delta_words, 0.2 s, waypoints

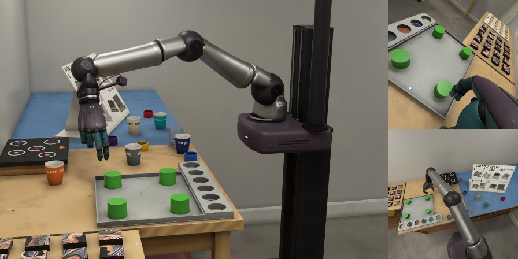R -262 464 1521, 4 98 19, 25 18 -95, 58, tips 15 10 125, 24 84 126, 6 83 125, -10 40 66, -22 39 59. Base. Camera 1399, 0 25 97, 100 -1 0

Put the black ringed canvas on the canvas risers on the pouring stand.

R left 24 up 2 away 34 tipaway 7 ccw 15 tipleft 10 close 5t500503500i500499500m500498500r500500499l500500500 B500500500
